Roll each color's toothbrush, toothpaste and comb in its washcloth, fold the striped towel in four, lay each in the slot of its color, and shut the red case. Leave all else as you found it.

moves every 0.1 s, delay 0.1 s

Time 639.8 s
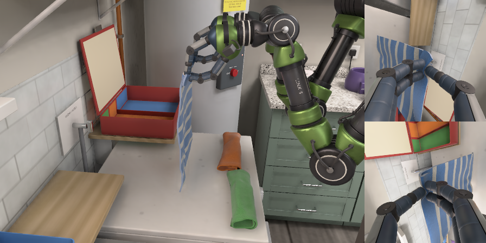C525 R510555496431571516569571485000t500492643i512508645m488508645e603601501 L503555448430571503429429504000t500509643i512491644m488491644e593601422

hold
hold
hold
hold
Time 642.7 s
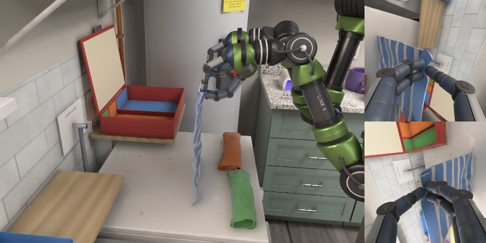C525 R519565492431571516569571485000t500492643i512508645m488508645e618606504 L513566444430571503429429504000t500509643i512491644m488491644e609607413

R489505500 L489505500
R489505501 L489505500
R488505501 L488505501
R487505502 L487505501
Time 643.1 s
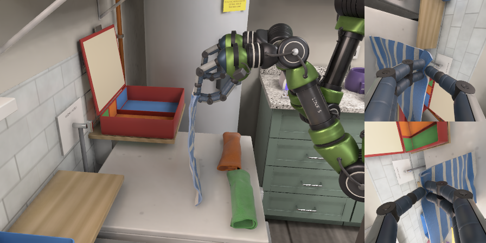C525 R515567492431571516569571485000t500492643i512508645m488508645e617605504 L508568444430571504429429504000t500509643i512491644m488491644e608606413

R486505502 L486504502
R486504502 L485504502
R485504502500499501500 L485504502
R485504503 L485505502501501501500
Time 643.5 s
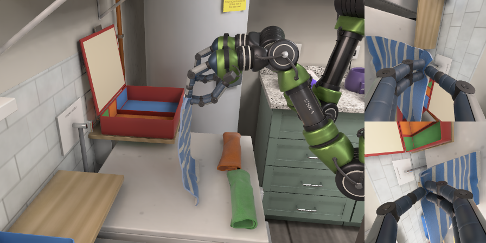C525 R509569493431571516569571485000t500492643i512508645m488508645e615605504 L503570445430571504429430504000t500509643i512491644m488491644e606606414

R485505502 L485505502
R485506502500499500500 L486505502
R486507502 L486507502500501500500
R487509502499499499500 L487508502500501499500
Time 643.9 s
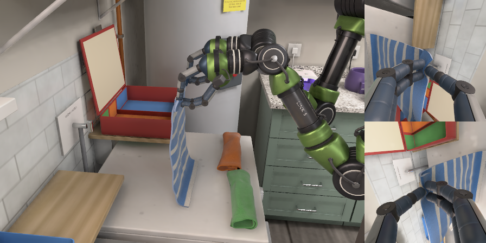C525 R504572494431571515569571486000t500492643i512508645m488508645e613604505 L497572445429571505430429504000t500509643i512491644m488491644e604606414

R488511502499499498500 L488511501499501498500
R488512502499499498500 L489512502500501498500
R489514502499499497500 L489515502500501497500
R489516502499499496500 L489516501500501496500
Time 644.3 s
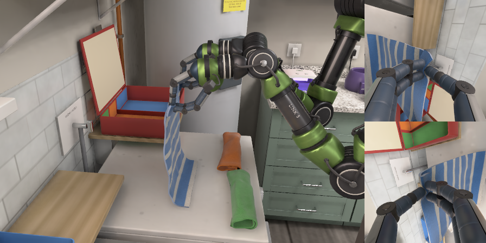C525 R499576494433573513571569486000t500492643i512508645m488508645e611604505 L493576446431573505428431505000t500509643i512491644m488491644e602605414

R490518502499499496500 L489517501499500495500
R490517502499499496500 L490517501499500495500
R494512501500500497500 L493512501
hold
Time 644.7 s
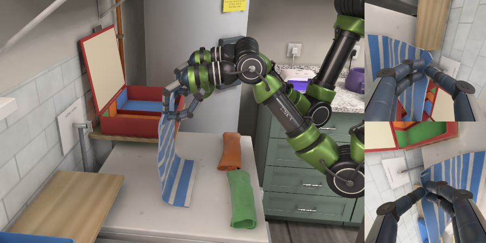C525 R495582495436576512575565486000t500492643i512508645m488508645e610604505 L489582446436576505424436506000t500509643i512491644m488491644e600605415

hold
hold
L502499500
hold
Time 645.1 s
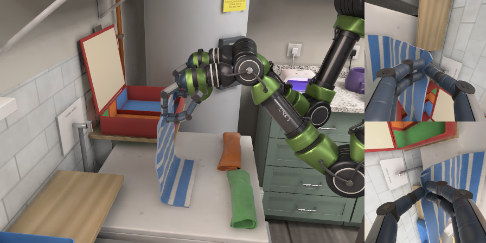C525 R495583495437577513575564486000t500492643i512508645m488508645e610604505 L489583446436577505424436506000t500509643i512491644m488491644e600605415

hold
R501499501 L502499501
hold
hold
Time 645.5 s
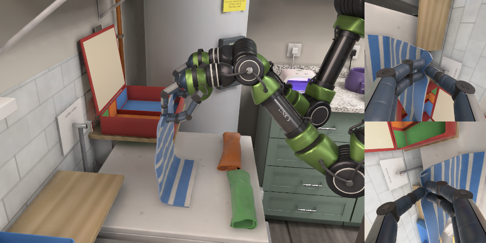C525 R495583495437577512575564486000t500492643i512508645m488508645e610604505 L489583447436577505424436506000t500509643i512491644m488491644e600605415

hold
hold
hold
hold
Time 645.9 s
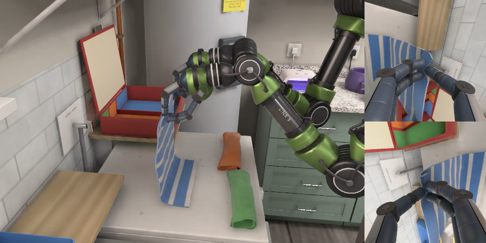C525 R495583495437577512575564486000t500492643i512508645m488508645e610604505 L489583447436577505424436506000t500509643i512491644m488491644e600605415

hold
R494505502499499498500 L494505502500501498500
R488511503499499496500 L487511503500501496500
R483516505499499494500 L482516504500501494500
R482517505499499493500 L481517505500501493500
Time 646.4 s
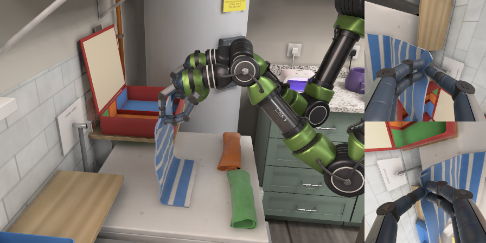C525 R492586496440579511578561486000t500492643i512508645m488508645e607603506 L485586448439579505421439507000t500508643i512491644m488491644e597604415

R483517505498499493500 L483517504499501493500
R485516504498499493500 L484516504499501493500
R486516503498499493500 L486516504499501493500
R487516504499499493500 L487515504500501492500
